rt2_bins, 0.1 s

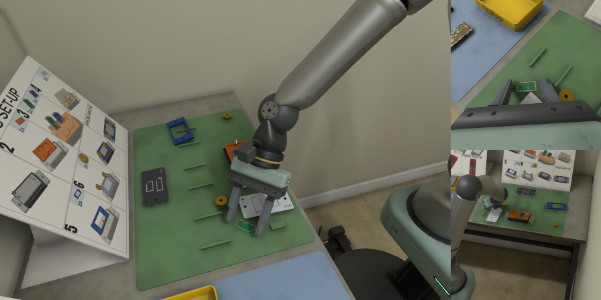R 504 -65 19, 44 43 -79, 70 -71 0, 54. Camera 596 238 498, -15 -73 -67, -97 26 -6

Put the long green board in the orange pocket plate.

0 128 127 127 128 128 128 129
